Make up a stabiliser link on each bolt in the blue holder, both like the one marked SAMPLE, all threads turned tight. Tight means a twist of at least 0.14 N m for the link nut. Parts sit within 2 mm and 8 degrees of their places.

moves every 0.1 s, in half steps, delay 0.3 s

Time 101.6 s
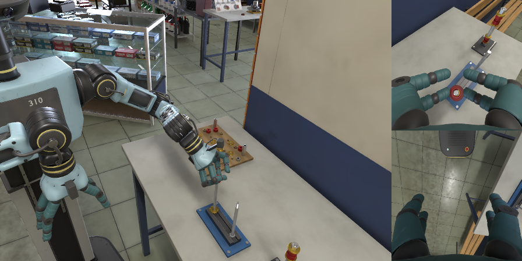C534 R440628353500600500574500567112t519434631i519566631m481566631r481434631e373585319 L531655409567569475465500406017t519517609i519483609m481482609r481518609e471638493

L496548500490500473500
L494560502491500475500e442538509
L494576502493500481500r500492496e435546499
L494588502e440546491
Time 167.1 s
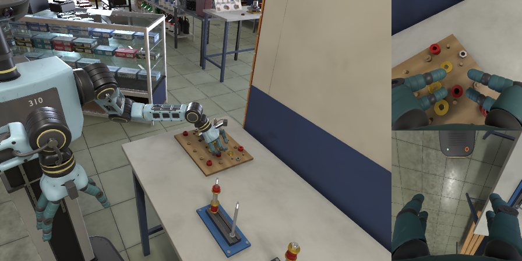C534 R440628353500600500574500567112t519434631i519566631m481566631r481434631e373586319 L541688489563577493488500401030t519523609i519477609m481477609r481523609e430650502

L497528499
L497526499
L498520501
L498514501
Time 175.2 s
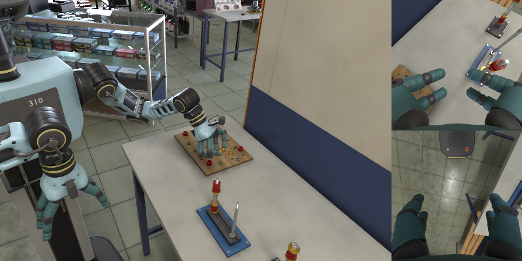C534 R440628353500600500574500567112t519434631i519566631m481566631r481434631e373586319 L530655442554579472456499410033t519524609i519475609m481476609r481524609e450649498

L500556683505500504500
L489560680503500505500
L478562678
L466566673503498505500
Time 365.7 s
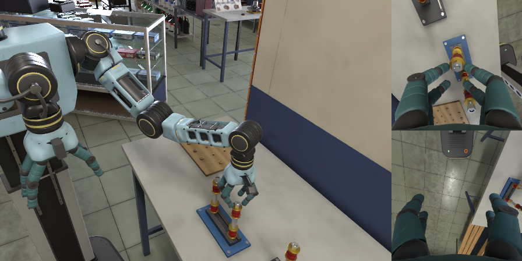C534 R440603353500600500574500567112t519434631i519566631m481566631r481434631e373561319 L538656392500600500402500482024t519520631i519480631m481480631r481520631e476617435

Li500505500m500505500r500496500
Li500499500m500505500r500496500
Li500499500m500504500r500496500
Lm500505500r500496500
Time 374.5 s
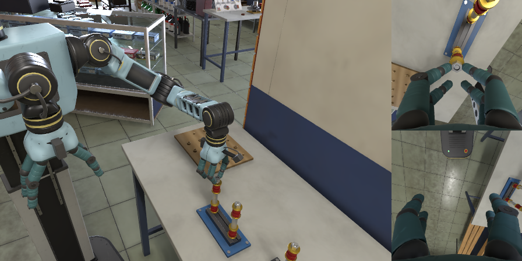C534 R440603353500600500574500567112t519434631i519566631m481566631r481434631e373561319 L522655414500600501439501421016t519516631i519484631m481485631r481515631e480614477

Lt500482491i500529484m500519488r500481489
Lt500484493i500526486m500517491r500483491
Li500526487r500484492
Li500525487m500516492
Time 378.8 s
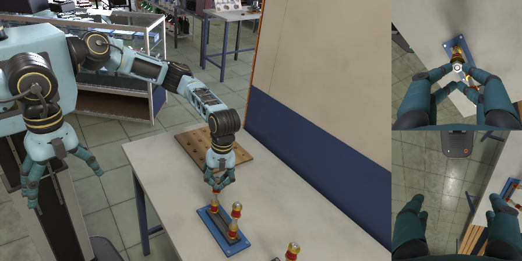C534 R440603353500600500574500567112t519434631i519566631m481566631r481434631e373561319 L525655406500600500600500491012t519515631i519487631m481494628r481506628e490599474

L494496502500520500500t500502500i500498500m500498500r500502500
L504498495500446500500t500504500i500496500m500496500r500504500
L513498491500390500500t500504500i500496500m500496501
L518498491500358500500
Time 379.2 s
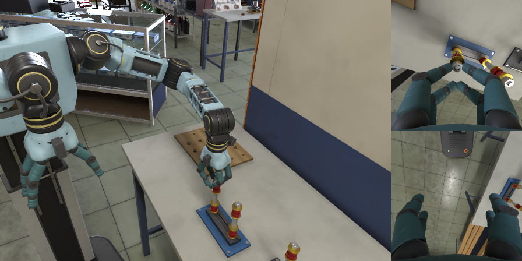C534 R440603353500600500574500567112t519434631i519566631m481566631r481434631e373561319 L522655408500600500572500430014t519516631i519486631m481493628r481507628e490597477

L521498496500346500500t500501500i500497500m500493502r500506502
L522498500499342498500m500492502r500507502
L520498506499340498500m500492502r500508502
L519498511501340497500r500506502
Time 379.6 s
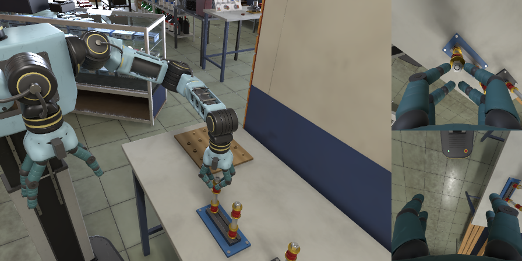C534 R440603353500600500574500567112t519434631i519566631m481566631r481434631e373561319 L524655406500600500598500478022t519520631i519482631m481490629r481511628e490599475

L517498515502340499500m500497501
L513498520500340500500m500498500e497506502
L510500522500340500500
L504498526499338498500m500499500r500501500
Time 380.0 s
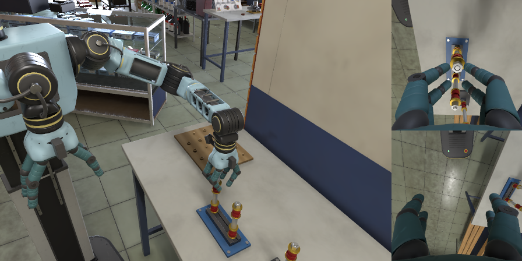C534 R440603353500600500574500567112t519434631i519566631m481566631r481434631e373561319 L528655407500600500580500560023t519520631i519480631m481482631r481518630e489601474

L497498525499338498500
L491498527499340498500
L487498525500340500500
L483498522500340500500
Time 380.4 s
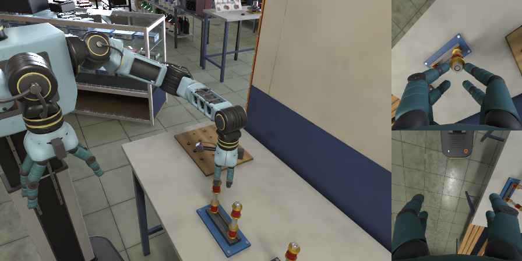C534 R440603353500600500574500567112t519434631i519566631m481566631r481434631e373561319 L530655411500600500505500600023t519520631i519480631m481480631r481520631e488602475

L479498518500340500500
L475498513500340500500
L472498508500338500500
L471498502500338500500
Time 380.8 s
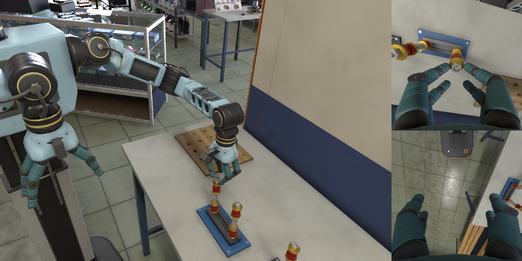C534 R440603353500600500574500567112t519434631i519566631m481566631r481434631e373561319 L528655415500600500420500560023t519520631i519480631m481480631r481520631e486605479

L470498498500338500500
L473498491500340500500
L475498487500340500500
L479500482502340499500e490524478
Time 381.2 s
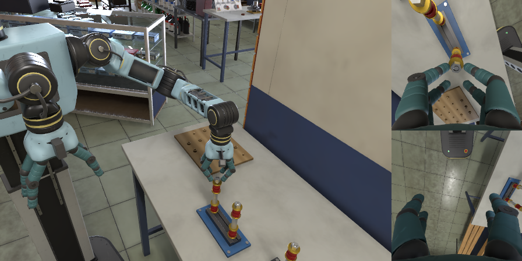C534 R440603353500600500574500567112t519434631i519566631m481566631r481434631e373561319 L525655415500600500401500488023t519520631i519480631m481480631r481520631e483608480

L484500482502364499500t499496500i500505500m500504500r500495500e495514482
L488498489502410499500
Lt500496500i500505500m500504500
Lt500496500i500501500m500504500r500496500
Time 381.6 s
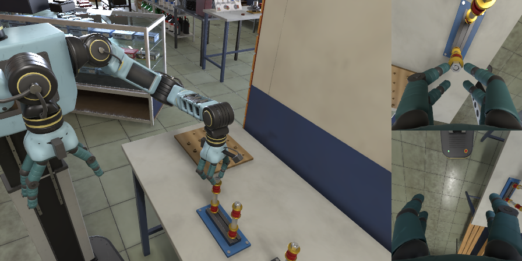C534 R440603353500600500574500567112t519434631i519566631m481566631r481434631e373561319 L522655413500600500445500417023t519519631i519480631m481480631r481520631e480613477

L497498499t500496498i500509496m500508497r500492497
Lt500489495i500520491m500518492r500482492
Lt500484491i500528485m500525486r500475486
Lt500485493i500525487m500518490r500482490
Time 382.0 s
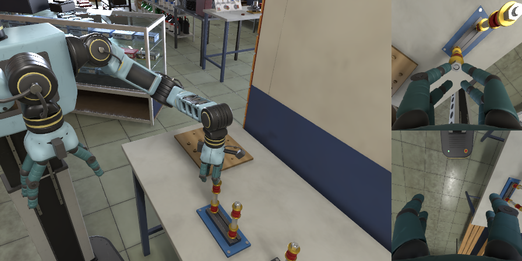C534 R440603353500600500574500567112t519434631i519566631m481566631r481434631e373561319 L521655412500600501471501404014t519515631i519484631m481486631r481514631e480614476

Lt500485494i500526487m500515492r500485492
L498498504499526498500t500485494m500515492r500484492
L502498511499572498500
L508498516500616500500r500485492
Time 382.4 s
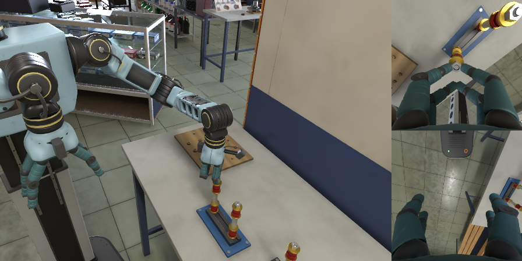C534 R440603353500600500574500567112t519434631i519566631m481566631r481434631e373561319 L521655412500600501471501404011t519513629i519486630m481494627r481505627e480614476

L514498517500642500500t500486494i500525488m500514493r500486492
L517496515501654502500t500487495i500524489m500513494r500487493
L521498510501658502500i500523490m500512494r500488494
L522498505501660502500t500488495i500522490r500489494
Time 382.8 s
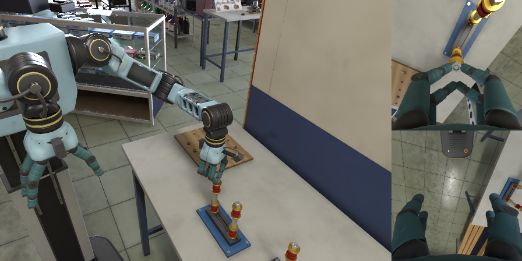C534 R440603353500600500574500567112t519434631i519566631m481566631r481434631e373561319 L522655414500600501429501429011t518513630i519486630m481494627r481505627e482610479

L523498499498660501500i500521490m500511494r500490494
L522498493498660501500t500489495i500519491m500510495r500491495
L519498488500660500500t500489496i500519492m500509496
L515498483500662500500i500518492r500492496
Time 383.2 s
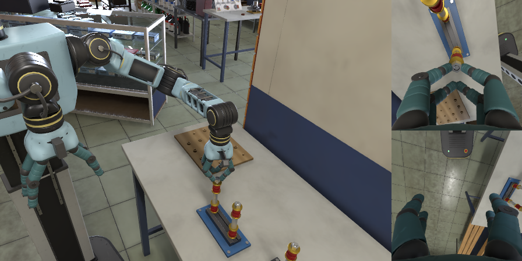C534 R440603353500600500574500567112t519434631i519566631m481566631r481434631e373561319 L525655416500600501400500497011t518513630i519486631m481494628r481505628e484606480

L512498478500662500500t500490496m500508496
L508498476500662500500
L502498473500660500500
L496498474500660500500i500517493
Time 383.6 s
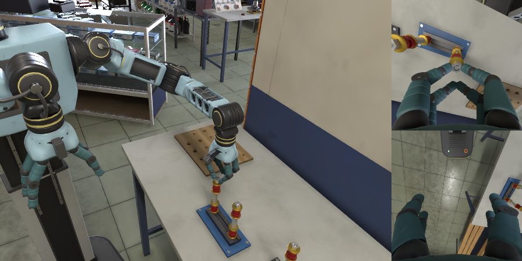C534 R440603353500600500574500567112t519434631i519566631m481566631r481434631e373561319 L530655414500600500442500581012t518514630i519486631m481494628r481505628e487602478

L490498473500660500500
L484498475500662500500
L479498478500662500500
L475498483500662500500
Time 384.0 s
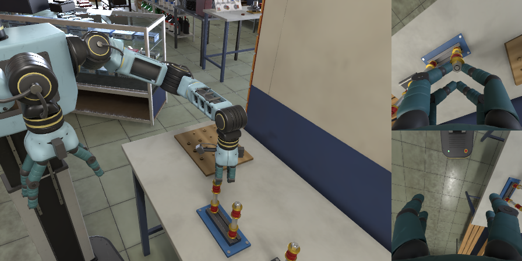C534 R440603353500600500574500567112t519434631i519566631m481566631r481434631e373561319 L530655410500600500524500597012t518514630i519486631m481494628r481505628e489601475

L473498487501660502500
L471498492501660502500
L470498498500660500500
L469498503500660500500
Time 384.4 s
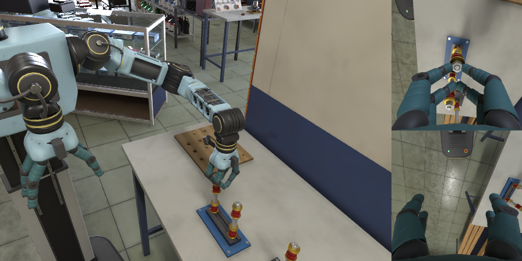C534 R440603353500600500574500567112t519434631i519566631m481566631r481434631e373561319 L528655407500600500590500543012t518514630i519487631m481494628r481505628e490600474

L470498509500660500500
L476498511500636500500t500494498i500508497m500504498r500496498
L484498508500590500500t500499500i500499500m500500499r500499500
L494498502500520500500t500502500i500498500m500498500r500502500
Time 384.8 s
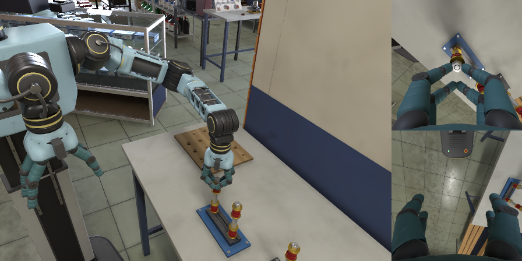C534 R440603353500600500574500567112t519434631i519566631m481566631r481434631e373561319 L524655407500600500591500459012t518514630i519487631m481494628r481505628e490598476

L504498495500446500500t500504500i500496500m500496500r500504500
L512498492500390500500t500504500r500504500
L518498491500358500500
L521498496500346500500t500501500i500498500m500494502r500507502
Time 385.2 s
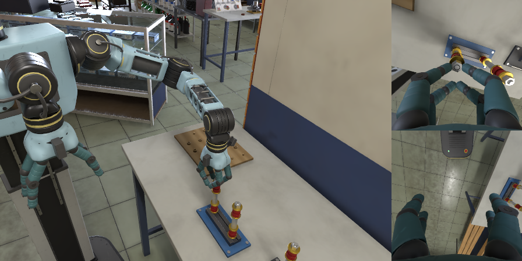C534 R440603353500600500574500567112t519434631i519566631m481566631r481434631e373561319 L522655407500600500577500436017t518517631i519484631m481492628r481507628e490597477

L522500500500342500500i500498500m500493502r500508502e501510483
L521498508499340498500t500501500m500492502r500508502
L519498511501340497500m500494502r500506502
L517498515501340497500
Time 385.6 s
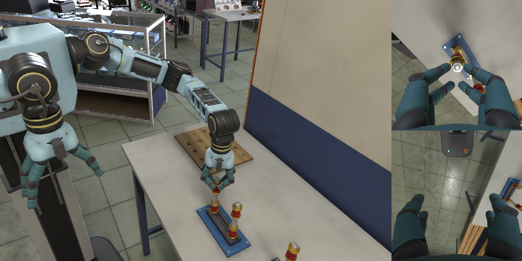C534 R440603353500600500574500567112t519434631i519566631m481566631r481434631e373561319 L526655406500600500599500510022t518519631i519481631m481486629r481514629e490599474

L514498517500340500500
L510498522500340500500
L504498526500340500500r500501500
L498498527499338498500m500499500
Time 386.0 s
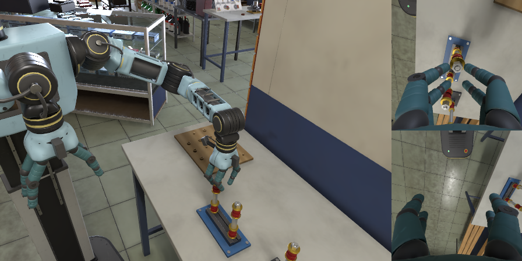C534 R440603353500600500574500567112t519434631i519566631m481566631r481434631e373561319 L529655408500600500565500576024t518520631i519480631m481481631r481519631e489600474

L493498526499338498500
L487498525499338498500
L482498521500340500500
L477498517500340500500
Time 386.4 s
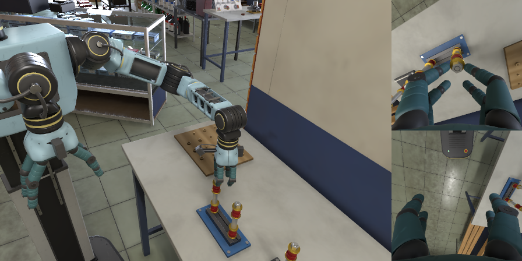C534 R440603353500600500574500567112t519434631i519566631m481566631r481434631e373561319 L530655412500600500473500596024t518520631i519480631m481480631r481520631e488602477

L473498513500340500500
L472498508500340500500
L472498504500340500500
L473498498500340500500e486524497
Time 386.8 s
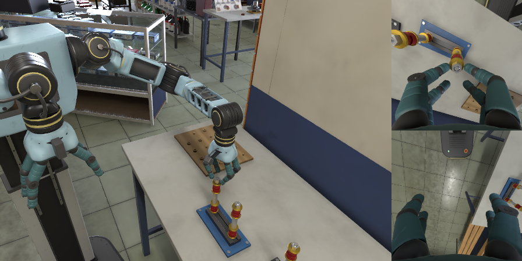C534 R440603353500600500574500567112t519434631i519566631m481566631r481434631e373561319 L528655415500600500414500551024t518520631i519480631m481480631r481520631e486603479

L474500493500338500500
L475500487500338500500
L478498483500338500500
L482498483500364500500t500496500i500505500m500505500r500495500
